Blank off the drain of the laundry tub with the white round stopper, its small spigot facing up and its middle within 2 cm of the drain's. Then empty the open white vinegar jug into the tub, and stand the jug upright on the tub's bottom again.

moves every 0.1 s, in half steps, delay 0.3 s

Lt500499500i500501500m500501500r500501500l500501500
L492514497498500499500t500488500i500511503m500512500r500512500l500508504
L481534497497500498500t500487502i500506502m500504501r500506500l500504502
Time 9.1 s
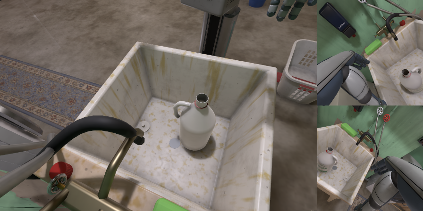C556 R487529410500600499461499408093t515490622i521603619m504605623r487605619l472601598e465513510 L553541336500600501539499592093t515510622i521397619m504395623r487394619l472398598e628547378

L468556494496500495500t500496500i500502501m500504500r500504500
L459572493494500494500t500497499i500501500m500504499r500504500l500503502
L455582492494502494500t500500499i500504501m500503499r500504500
L454584490494502494500t500498500i500503501m500504500l500501500
L456584491494500494500t500499500r500501500l500501501
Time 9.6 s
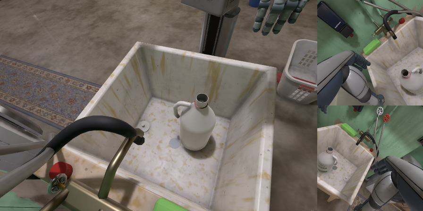C556 R487529410500600499461499408093t515490622i521603619m504605623r487605619l472601598e465513510 L546555335505600497539501592081t515499622i521404621m504404623r488404620l472405602e628550377

L458584492493500493500t500492500i500502500m500503500
L458586492492502495500t501477499i500509502m500507500
L459586490492502495500t500494500i500504501m500502500
L456584491494500494500t500508500i500498500m500498500
L452582493497500498500
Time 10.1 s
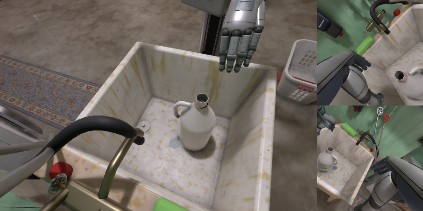C556 R487529410500600499461499408093t515490622i521603619m504605623r487605619l472601598e465513510 L535576332511599491540504591067t515490622i521409622m504408623r488406620l472407603e624551375

L456572495m500498500e463502483
L464558496i500499500
L478536498
L491514499
hold
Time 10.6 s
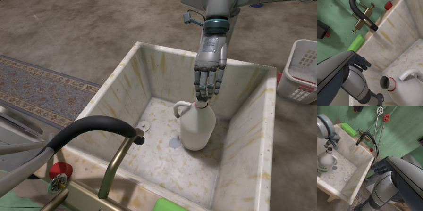C556 R487529410500600499461499408093t515490622i521603619m504605623r487605619l472601598e465513510 L524597330513598489541505591076t515498622i521407622m504407623r488406620l472407603e615550371

hold
L501502498
L503514499498500499500
L506530499
L508544498
L508552498
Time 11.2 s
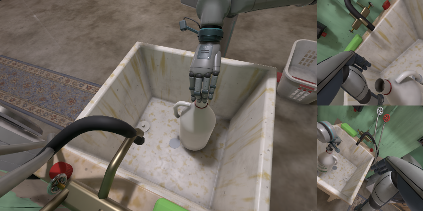C556 R487529410500600499461499408093t515490622i521603619m504605623r487605619l472601598e465513510 L523599330513598488541506591076t515498622i521407622m504407623r488406620l472407603e614550370

L508550495
L506544494
L505534496
L504526498
L503514499
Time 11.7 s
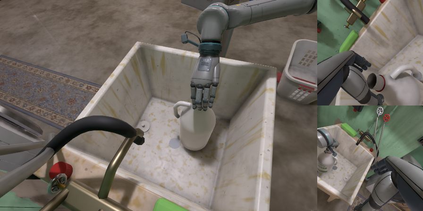C556 R487529410500600499461499408093t515490622i521603619m504605623r487605619l472601598e465513510 L525611329513598488541506591076t515498622i521407622m504407623r488406620l472407603e615553370

hold
hold
Lt500495500i500505501m500505500r500504500l500504502
L500500500
Lt500495500i500505501m500505500l500504502
Li500505500m500505500r500504500l500504501
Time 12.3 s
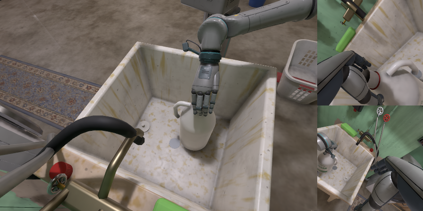C556 R487529410500600499461499408093t515490622i521603619m504605623r487605619l472601598e465513510 L525616329513598488540506591076t515498622i521407622m504407623r488406620l472407603e615554370

Lt500498500m500505500l501504501
Lt500498500i500503500m500505500r500504500
Lt500497500i500505500m500505500r500504500l501500500
Lt500497500i500506500m500505500r500504500l500499500
Lt500497500m500505500r500504500l499500500
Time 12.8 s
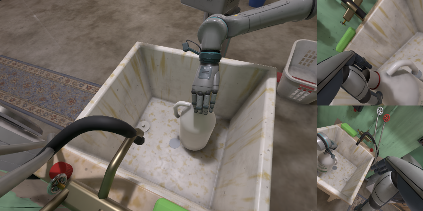C556 R487529410500600499461499408093t515490622i521603619m504605623r487605619l472601598e465513510 L525616329513598488540506591062t515492622i521416623m504416623r488412620l472414605e615554370

Lt500496500i500505500m500505500r500504500l499501501
Lt500496500i500505500m500505500r500504500l500502501
Lt500496500i500505500m500505500r500505500
Lt500496500i500505500m500505500r500505500l500504501
Li500505500m500505500r500505500l500504501
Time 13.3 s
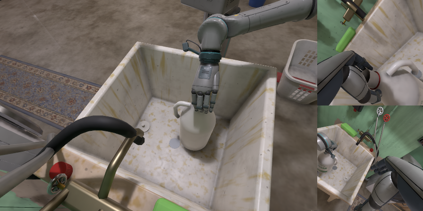C556 R487529410500600499461499408093t515490622i521603619m504605623r487605619l472601598e465513510 L525616329513598488540506591049t515487622i521423623m504423623r488418620l472414605e615554370

Lt499497500i500505500m500505500r500506500l500504501
Lt499497500i500505500m500505500r500506500l500503501
Lt500495500i500501500m500501500r500506500l500504501
Lt500498500i500499500r500506500l500505501
Lt501482495i500510498m500506498r500508500l500515501
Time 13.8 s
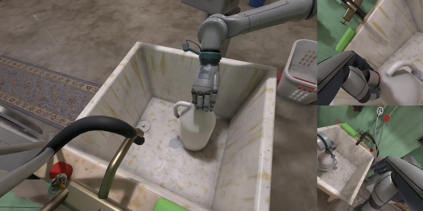C556 R487529410500600499461499408093t515490622i521603619m504605623r487605619l472601598e465513510 L525616329513598488540506591037t515482623i521430623m504431623r488428620l472420607e615554370

Lt503467488i499521495m500512496
Lt505457480i499529491m500517494
L500494500
L499488497500502500500t506458479i498530490m501518493r500503500l500503500
L497484479500510500500
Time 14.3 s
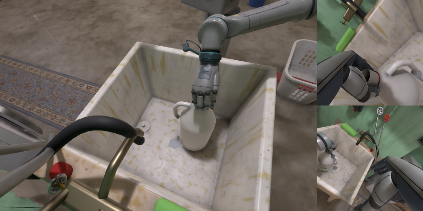C556 R487529410500600499461499408093t515490622i521603619m504605623r487605619l472601598e465513510 L525616329513598488541506591032t515478622i521430623m504431623r488437620l472434608e615554370

L495482456500518500500
L495484445498524499500
L495486442497526501500t500459479i505532490
L494488444499524502500
L494490446499520502500t497459479m502515494
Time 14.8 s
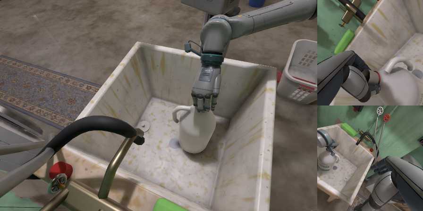C556 R487529410500600499461499408093t515490622i521603619m504605623r487605619l472601598e465513510 L525614322513598488549505587030t520477622i515430623m502433623r488440620l472438608e616554370

L494492446497518501500
L496494447497518501500
L495494449499518502500
L495494452499516502500t500458479e481506493
L498498458500514500500
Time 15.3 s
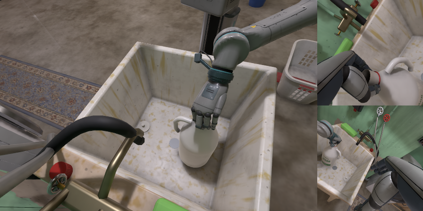C556 R487529410500600499461499408093t515490622i521603619m504605623r487605619l472601598e465513510 L523614306510598485566505575031t516478622i516431623m502433623r488440620l472438608e613554369

L498502470500510500500
L498504484
L499508497t502467488i503525493m502513495
Lt501488497i502508499m501504499
L501498503t501501500i499499500m500499500r500499500l500499500
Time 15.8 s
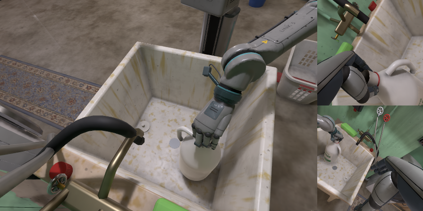C556 R487529410500600499461499408093t515490622i521603619m504605623r487605619l472601598e465513510 L522615295508598484575505566031t512478622i516431623m502432623r488440620l472438608e608555367

Lt501502500i499496500m499497500r500496500l500496500
Lt501504500i498494500m499495500r500494500l501495500
Lt502512499i501484499m501484499r500481500l500478497
Lt503517499i502481499m502479499r500471499l498475496
Lt502512499i504486499m502485499l499480496
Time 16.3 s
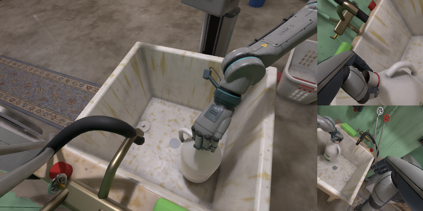C556 R487529410500600499461499408093t515490622i521603619m504605623r487605619l472601598e465513510 L522616295507598484575505566037t512481622i517429623m502429624r488437620l472436608e608555367

Lt501504500i503494500r500488499
Ll501497499
L500498500i501500500r500501500
L499486502
L497470505t501500500
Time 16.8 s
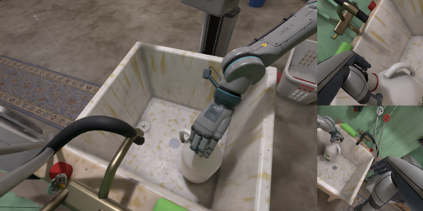C556 R487529410500600499461499408093t515490622i521603619m504605623r487605619l472601598e465513510 L522616295508598484575505566071t514496622i520410622m504409623r488409619l472410604e608555367

L497454508
L496446509
L496450509
L497464508
L498480503
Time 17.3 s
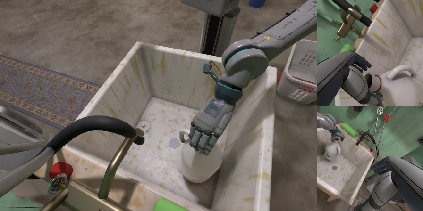C556 R487529410500600499461499408093t515490622i521603619m504605623r487605619l472601598e465513510 L522608296508598484575505566071t515495622i521410622m504409623r488409619l472409604e609553368

hold
hold
hold
L487518516500502500500t500496500i500506500m500505500r500506500l500504501
L472538532
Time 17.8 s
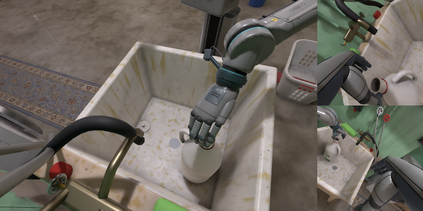C556 R487529410500600499461499408093t515490622i521603619m504605623r487605619l472601598e465513510 L521601297508598484575505566071t515495622i521410622m504409623r488409619l472409604e609551368

L456554546500502500500m500505500r500505500l500503501
L448562555500504500500t500497500m500503500l500499500e481512493
L446568561t500497500l500499500
L446570561502502501500t500499500i500502501l500502501
L445568560502504501500t500499500i500500501
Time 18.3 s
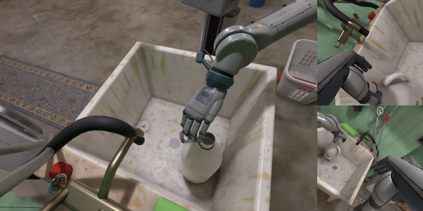C556 R487529410500600499461499408093t515490622i521603619m504605623r487605619l472601598e465513510 L514610305508598484576505565061t515491622i521416622m504415623r488415619l472413605e606553367

L445568560500504500500
L446568561500504500500
L446568561502508501500e451518495
L448568559503512499500e453528496
L450568558504514500500e449526498
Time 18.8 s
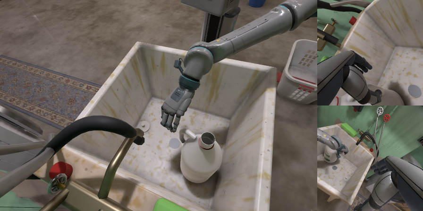C556 R487529410500600499461499408093t515490622i521603619m504605623r487605619l472601598e465512510 L499629322507598484578505563058t515489622i521416623m504416623r488415619l473414605e594555365

L450570558504518500500e450524501
L451570557504522500500e448532502
L450570558506524502500
L454570556506524502500
L461560549504522500500
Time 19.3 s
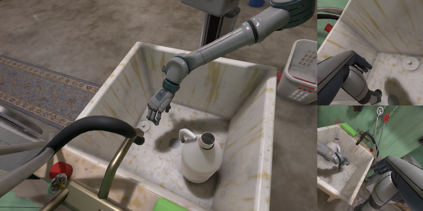C556 R487529410500600499461499408093t515490622i521603619m504605623r487605619l472601598e465513510 L485648338505599486586503552058t516489622i521416623m504416623r488415619l473415605e579562364

L469546537503518499500
L483524520
L496506507502502501500
hold
hold
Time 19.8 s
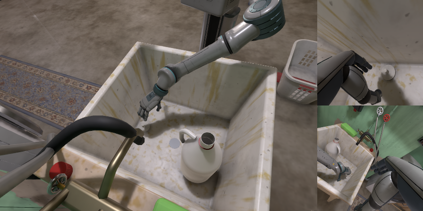C556 R487529410500600499461499408093t515490622i521603619m504605623r487605619l472601598e466513510 L474664351503599490594500534058t516489622i521416623m504416623r488415619l473415605e568569367

hold
hold
L491522496
L480548494
L470570495
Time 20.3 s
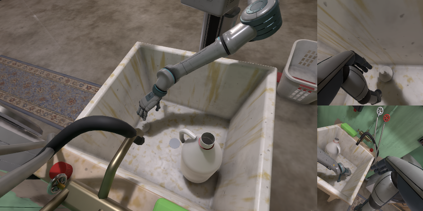C556 R487529410500600499461499408093t515490622i521603619m504605623r487605619l472601598e465513510 L474664351503600490594501534058t515489622i521416623m504416623r488415619l473415605e569569367

L466578494
L468576494499498502500
L474566495
L486548496
L495528497
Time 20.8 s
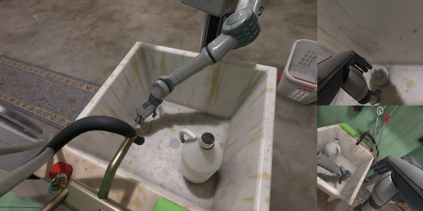C556 R487529410500600499461499408093t515490622i521603619m504605623r487605619l472601598e465513510 L466684350503600491594501535058t515489622i521416623m504416623r488415619l473415605e556581373

L506518502
L513518506
L509510504
hold
hold
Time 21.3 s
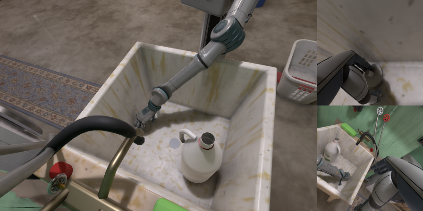C556 R487529410500600499461499408093t515490622i521603619m504605623r487605619l472601598e465513510 L466691350502599490594501535058t515489622i521416623m504416623r488415619l473415605e553588377

Lt500495500i500504499m500506500r500506500l500505501
Lt500489500i500510500m500512500r500512500l500511502
Li500510500m500512500r500512500
Lt499493500i500513500m500512500r500512500l500508501
Lt499496500i501512500m500512500r500512500l500515501
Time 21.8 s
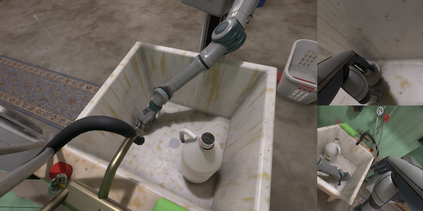C556 R487529410500600499461499408093t515490622i521603619m504605623r487605619l472601598e465513510 L467691350502599490594501535050t516484622i521419623m504420623r488421619l472420607e553588377

Lt500497500i501515499m500512500r500512500
Lt500494500i500511499m500505500r500505500l500510500
Lt500493500r500505500
Lt501492498m501503499l500502500
Li500505499
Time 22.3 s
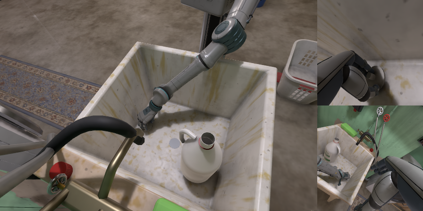C556 R487529410500600499461499408093t515490622i521603619m504605623r487605619l472601598e465513510 L467691350502599490594502535027t515477622i521434623m504436623r488438619l472438608e553588377

L503502499i500506499m500504499
L506484502t501493498i500508499m500505499r500503500l500503500
L514464497t501493499m500505499
L529462474t500493499i499505499m500504499r500499500l500499500e537472472
L546476451t500492498i499506498m500505499r500503500l500503500e538478474
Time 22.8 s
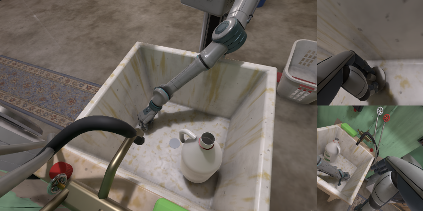C556 R487529410500600499461499408093t515490622i521603619m504605623r487605619l472601598e465513510 L467690350503599490594501535015t516469620i521439622m504440622r488442619l472440608e554586376

L553490437502498501500t500490497i500507498m500506499r500505500l500504499e529480481
L554498430t501489497i500507498l500505499e523482486
L560502434500498500500t501488496i500507498m501506498e525486487
L565502440500496500500t501486495i499508497m501507497r500502500l500502500e523486486
L569502445500496500500t501485494i499510497m501509497r500502500l500502500e528486487
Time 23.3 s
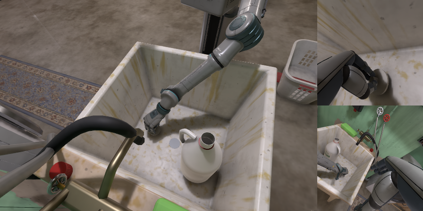C556 R487529410500600499461499408093t515490622i521603619m504605623r487605619l472601598e465513510 L479684337502600491593502536008t516466620i521443621m504443623r488447620l472445607e563580370

L570504450501496498500t501485495i499509497r500502500e527484491
L561504461501496498500t501487495i500508497m500508497e520488494
L547502468t500491497i500505498m500507497
L526500481t500494498i500502499m500505498e521502497
L512502493500500500500t500496499i500501500e503498499
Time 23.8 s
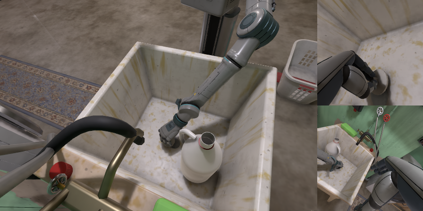C556 R487529410500600499461499408093t515490622i521603619m504605623r487605619l472601598e465513510 L497685323503600491592501540006t516465621i521445621m504444623r488450620l472448607e570576367

Lt500498500i500501500m501504499e497496501
Lt499498500i500501500
L497498501
L499500502t499498499m500503498
L500510507t499499499
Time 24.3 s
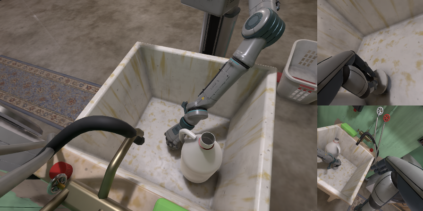C556 R487529410500600499461499408093t515490622i521603619m504605623r487605619l472601598e465513510 L501685321503600491592501540008t516467622i522444621m504445624r488450620l472448607e573576366

L503518509m500502499
L503522507i499500500
L502526501t500499500
L502526501
L503522499
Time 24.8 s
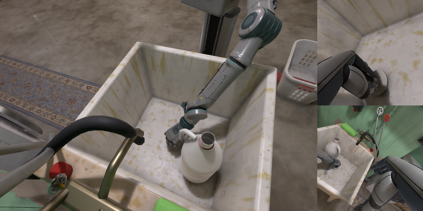C556 R487529410500600499461499408093t515490622i521603619m504605623r487605619l472601598e465513510 L501688322502600491592502540009t516468621i521444621m504445623r488450620l472448607e570576367

L504520500499500497500
L506524502
L504524500
hold
L506516502t500496500i500502500m500503499
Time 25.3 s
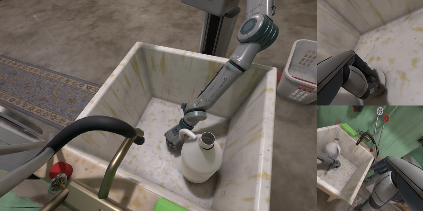C556 R487529411500600499461499408093t515490622i521603619m504605623r487605619l472601598e465513510 L501691322503599490592501540009t516468621i521444621m504445623r488450620l472448607e571582368

L506510502t500495499i500503499
L506508502t500499500i500501500m500501500
L505506503t500502500i500499500m500499500r500499500l500499500
Lt500504500i500497501m500497500r500496500l500497501
L503504502t500507500i500496501m500495500r500494500l500495501
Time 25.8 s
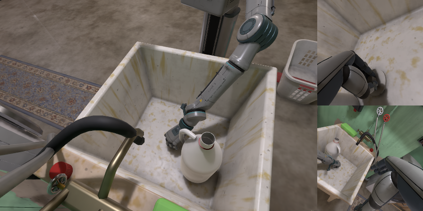C556 R487529411500600499461499408093t515490622i521603619m504605623r487605619l472601598e465513510 L501691322503599490592501540009t516467621i521443622m504444624r488450620l472448607e571581368

L502490501t500510501i500490501m500486500r500485500l499484501
L497476505502500501500t499510501i500492501m500487499l500489501
L487462506503496507500t499503501i500495500m500493499r500490500e455440507
L481456504502490511500t499496500m500500499r500495500l500495500e438434515
L477450499500486514500m500503500r500498500e451440516
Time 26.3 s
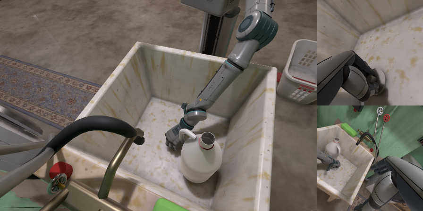C556 R487529410500600499461499408093t515490622i521603619m504605623r487605619l472601598e465513510 L501689322503600491592501540028t516476622i521434623m504432624r488437620l472435608e569576367

L470446502501480517500t500496500l500495500
L461436506503476521500l500497500
L457432508504474524500
L455432507504474524500
L455434507504474524500
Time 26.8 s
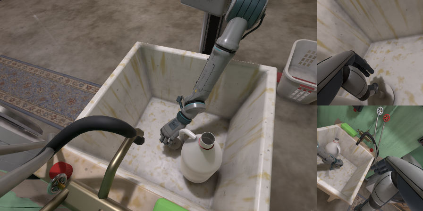C556 R487529410500600499461499408093t515490622i521603619m504605623r487605619l472601598e465513510 L493674323489599492583514554025t515472622i521433623m504433623r488433620l472429608e555559372

L455434507503474525500
L457434508503474525500
L456432510505474525500
L461444508503478521500
L468456505502484518500
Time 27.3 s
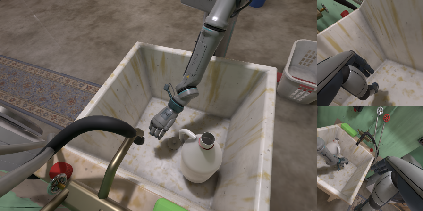C556 R487529410500600499461499408093t515490622i521603619m504605623r487605619l472601598e465513510 L480655325468594489561530573024t515472622i521433623m504433623r488433620l472428608e546547380

L482474502501490510500
hold
L499500502
hold
hold
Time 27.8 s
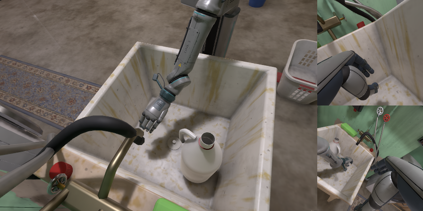C556 R487529410500600499461499408093t515490622i521603619m504605623r487605619l472601598e465513510 L472645326458589485547535581024t515472622i521433623m504433623r488433620l472428608e543542385

hold
Lt500501500i500498500
Lt500512503i500483500m500492501r500497500
Lt497536501i501460493m500471498r499482500l499495499
Lt500553491i500448482m500454491r499462496l496473492
Lt500550483i500458480m500447481r500447485l495458480
Lt501532482r501454480l494458472
Lt501514488i500488490l500475479
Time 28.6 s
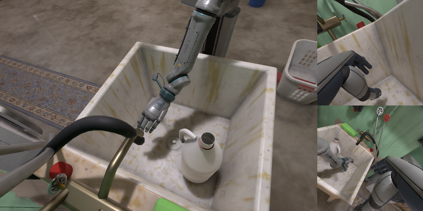C556 R487529410500600499461499408093t515490622i521603619m504605623r487605619l472601598e465513510 L472645326458589485547535581089t513504624i521396617m504406622r487415620l471420607e543542385

Lt501505494m500493494r500488491
Lr500496497l502495493
L504496498501498503500t500492505i500512510m500510509r500509509l504508509
L516484494502492508500t500490509r500512510l503510511
L530470491502484516500t500488509i500513511m500512510r500513511
